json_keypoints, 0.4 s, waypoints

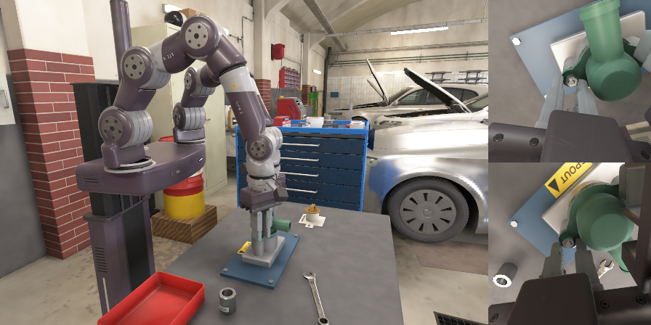R 417 -186 94, -1 0 -100, 63 77 0, 18. L 416 -81 94, 0 0 -100, -63 -77 0, 18. Base. Camera 545 -829 433, -25 94 -23, 97 25 -2
{"right": {"points": [417.8, -186.7, 213.8, 405.0, -201.1, 93.9, 428.9, -171.8, 93.7]}, "left": {"points": [415.3, -81.6, 213.8, 403.6, -96.1, 93.7, 427.7, -66.7, 93.9]}, "base": [0.0, 0.0, 0.000]}

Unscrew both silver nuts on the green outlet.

{"right": {"points": [410.2, -190.1, 213.7, 391.9, -194.0, 93.7, 428.9, -185.1, 93.8]}, "left": {"points": [421.0, -79.0, 214.0, 403.0, -83.5, 93.9, 439.9, -74.4, 94.1]}, "base": [-0.1, 0.1, 0.000]}
